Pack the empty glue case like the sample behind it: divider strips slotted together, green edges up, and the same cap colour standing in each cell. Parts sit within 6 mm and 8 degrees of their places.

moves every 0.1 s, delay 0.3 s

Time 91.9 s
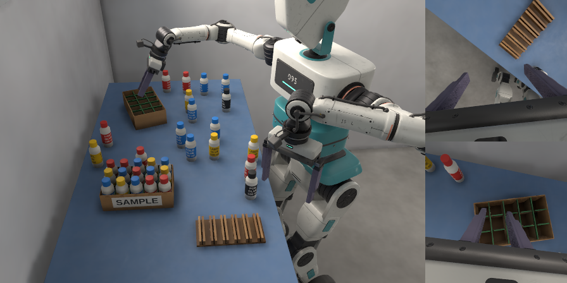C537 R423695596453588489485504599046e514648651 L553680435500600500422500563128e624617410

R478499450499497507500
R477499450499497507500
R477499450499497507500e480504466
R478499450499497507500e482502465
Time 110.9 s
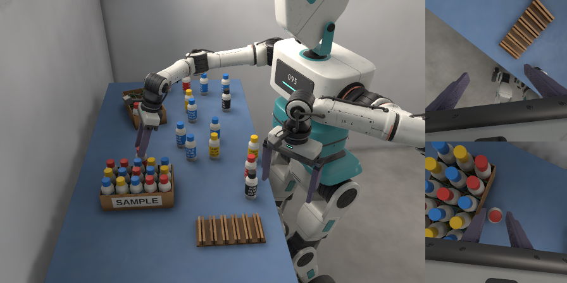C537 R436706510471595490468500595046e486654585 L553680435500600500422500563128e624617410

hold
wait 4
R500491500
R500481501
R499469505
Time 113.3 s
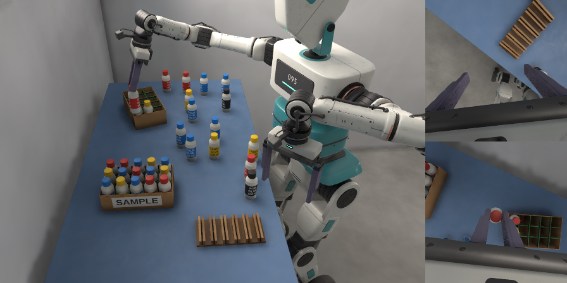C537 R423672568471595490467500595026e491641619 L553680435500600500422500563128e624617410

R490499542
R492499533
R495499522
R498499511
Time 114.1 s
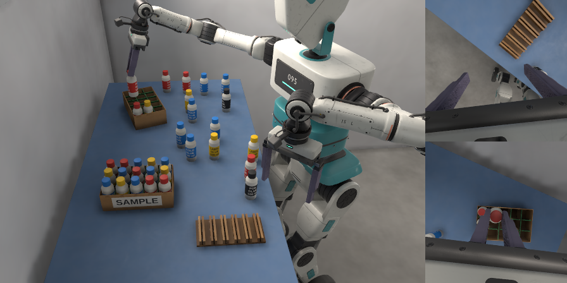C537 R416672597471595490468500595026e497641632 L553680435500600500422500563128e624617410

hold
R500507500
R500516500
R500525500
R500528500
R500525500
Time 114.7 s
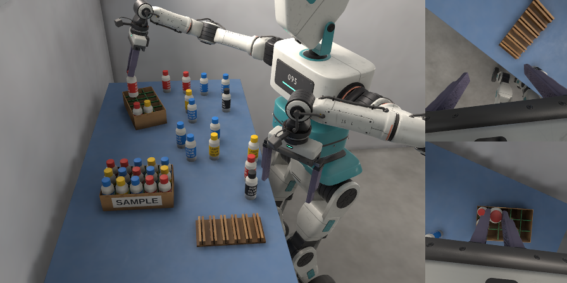C537 R416674597471595490468500595026e497642632 L553680435500600500422500563128e624617410

R500519500
R501514501
R501513500
R500518500
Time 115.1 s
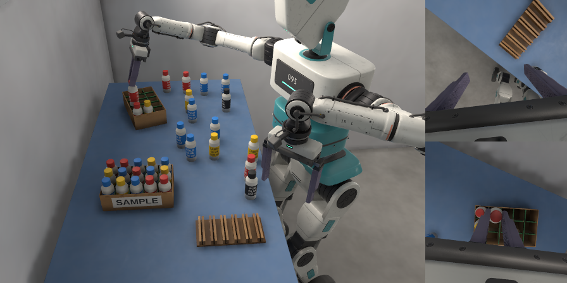C537 R416685597471595490468500595026e499646635 L553680435500600500422500563128e624617410

R500524500
R500527500
R500526500
R500519500
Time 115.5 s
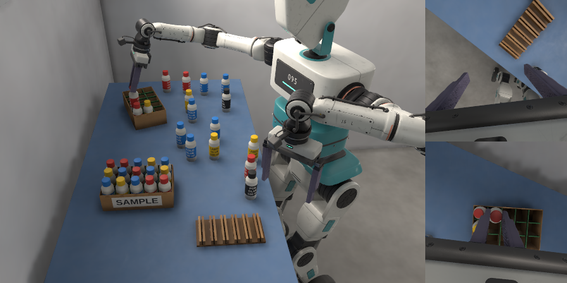C537 R416692597471595490468500595026e500648636 L553680435500600500422500563128e624617410

R501512500500500500510
R501506500500500500507
hold
hold
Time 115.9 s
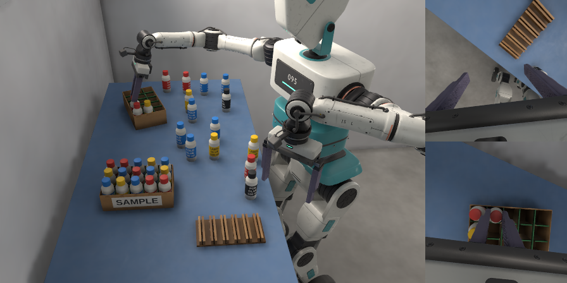C537 R416703597471595490468500595026e502652638 L553680435500600500422500563128e624617410

hold
hold
hold
hold
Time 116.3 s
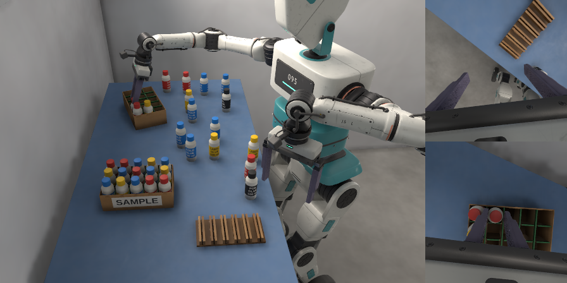C537 R416705597471595490468500595033e502652638 L553680435500600500422500563128e624617410

R500490500
R501479499500499500500
R506469494500497500500
R514464487500494500513
R527474477500488500500
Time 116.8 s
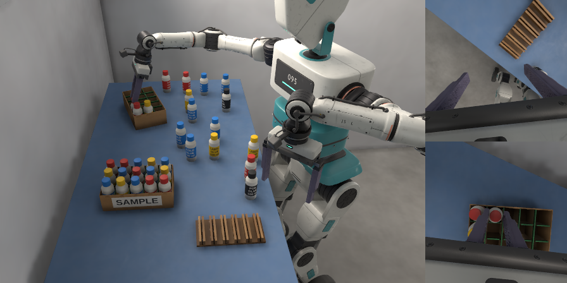C537 R416702597471595490468500595033e502652638 L553680435500600500422500563128e624617410

R537489469500483500500
R542498465500481499500
R542500464500481499500e506496508
R543501464500481499500e505496506
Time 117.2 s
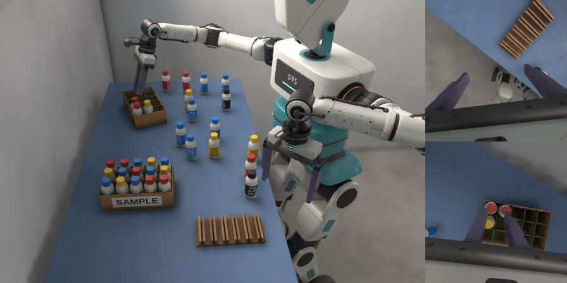C537 R425690589472595486455500589046e502648639 L553680435500600500422500563128e624617410

R543500464499481499500e503501503
R543501464500481499500
R543501464500481499500
R543501464499481499500
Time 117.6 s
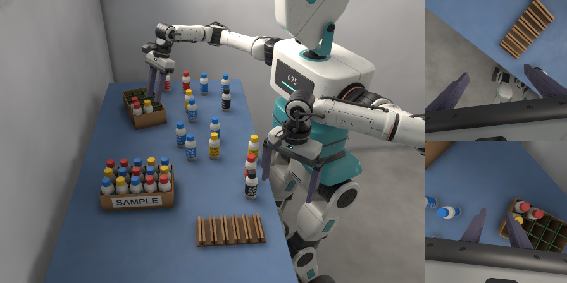C537 R444689574477595479431499573046e505648642 L553680435500600500422500563128e624618410

R543500464499481499500
R543500464500481499500
R543500464500481499500
R543501464499481499500
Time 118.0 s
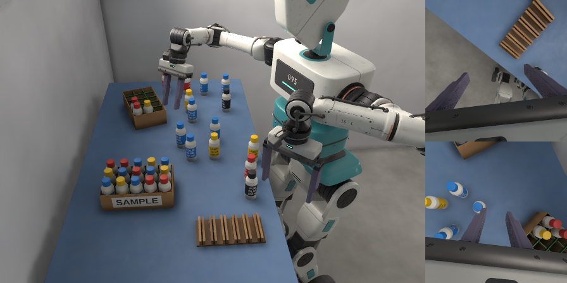C537 R463689558484595474413499550046e504649641 L553680435500600500422500563128e624617410

R543501465499481500500e486500478
R543501466500481500500e484500473
R544501465500481499500e483501468
R543501465500481499500e484500465
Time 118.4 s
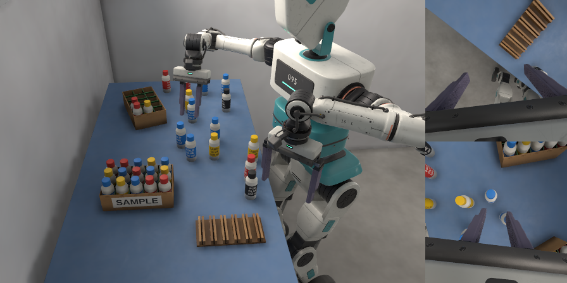C537 R482690542493595470403500523046e499650634 L553680435500600500422500563128e624617410

R543501466499481499500
R544502466499481499500
R543503466500481500500
R542502465500481500500
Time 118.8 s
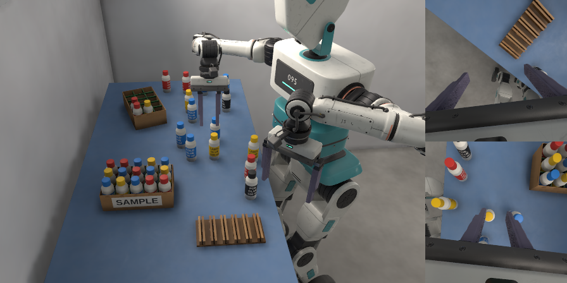C537 R501690527501595470400500494046e491650620 L553680435500600500422500563128e624617411

R542503466499482499500
R541505468499482499500
R538506470499483500500
R529507477500488500500
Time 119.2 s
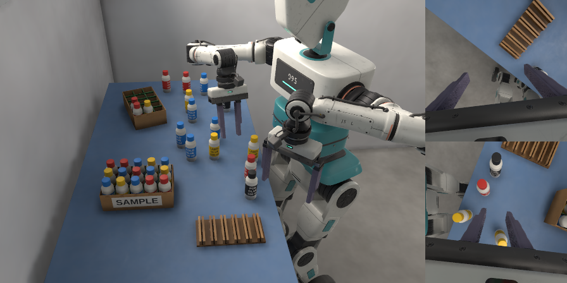C537 R520691512510595472406500465046e486651599 L553680435500600500422500563128e624617410

R518507486500492500500
R509505494
hold
hold
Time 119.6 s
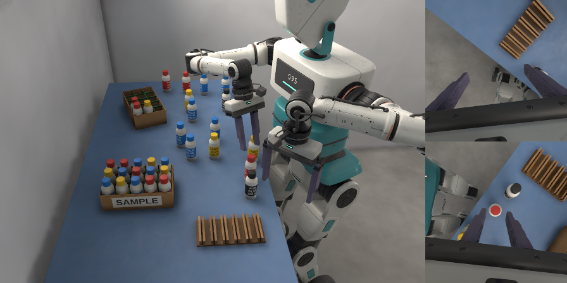C537 R535694500516595475416500446046e487652580 L553680435500600500422500563128e624617410

hold
R499506498
R498512497
R498517498
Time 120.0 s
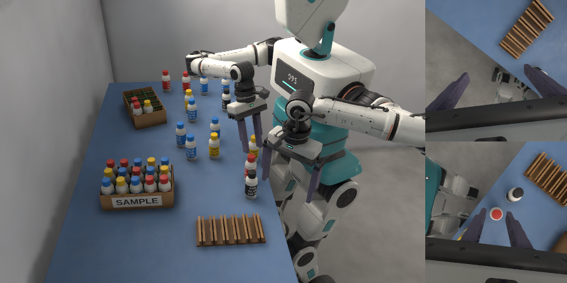C537 R536695499517595475417500444046e487652578 L553680435500600500422500563128e624617410

R499519499
R500518500
R500514500
R500508500
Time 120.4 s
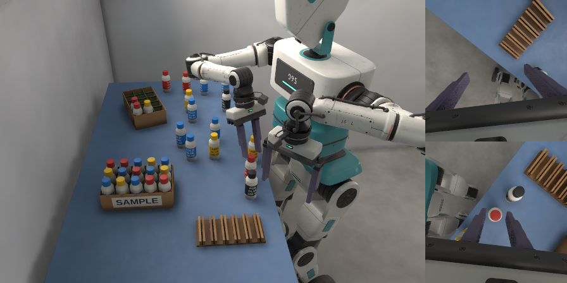C537 R536701498517595475417500444046e487655578 L553680435500600500422500563128e624617410

hold
hold
R499500500500500500460
R499500500500500500460
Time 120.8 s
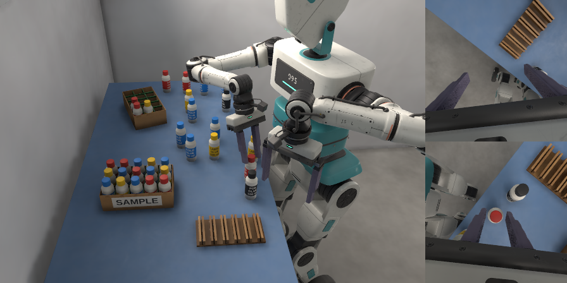C537 R536706498517595475417500444046e488658579 L553680435500600500422500563128e624617410

R500500500500500500460
hold
hold
R500500500500500500474
hold
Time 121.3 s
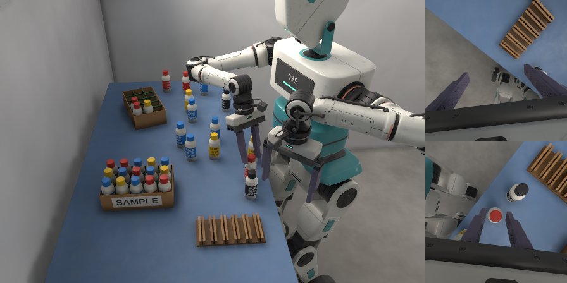C537 R535706498517595475417500444045e488658579 L553680435500600500422500563128e624617410

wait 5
R500490501
R498479502
R495467505500502500500
R490458509499505500500
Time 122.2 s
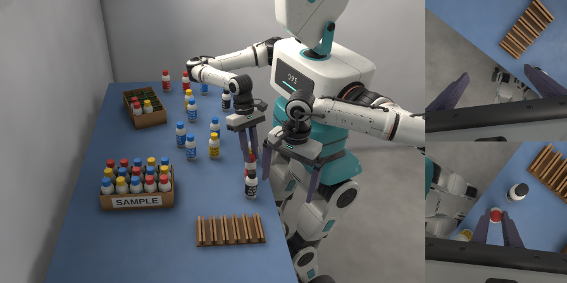C537 R536705499517595475417500444026e488658579 L553680435500600500422500563128e624617410

R483456516500508500500
R477460523500511500500
R471467528500513500500
R467474532500515500500
